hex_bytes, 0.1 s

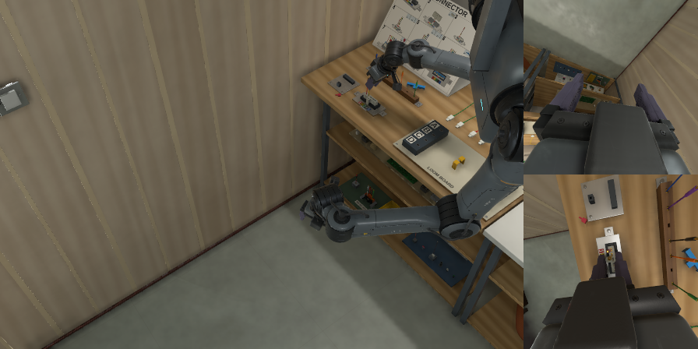R 331 1395 1591, -24 91 34, 82 0 58, 18. L 93 1360 946, -6 95 29, -84 -21 50, 94. Base. Camera 1496, -4 76 64, 100 6 0

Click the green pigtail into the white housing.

7D2816794800800800CF4800800800800800800000800800800
